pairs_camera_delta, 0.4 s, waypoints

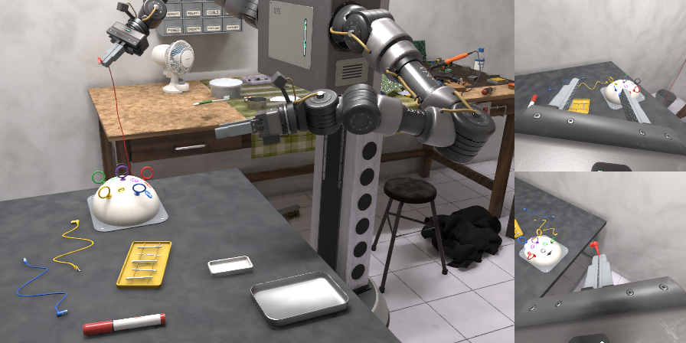R -422 -307 1527, -55 75 -36, -83 -45 33, 0. L -70 -85 1141, -98 18 7, 4 -18 98, 75. Camera 1408, 1 -92 -39

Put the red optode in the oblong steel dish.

R: position x=+70 y=+83 z=-59 rotation rx=+10.5 ry=-13.8 rz=+6.4 grip=-1 | L: position x=-44 y=+30 z=+17 rotation rx=-5.4 ry=+10.1 rz=-0.6 grip=-10
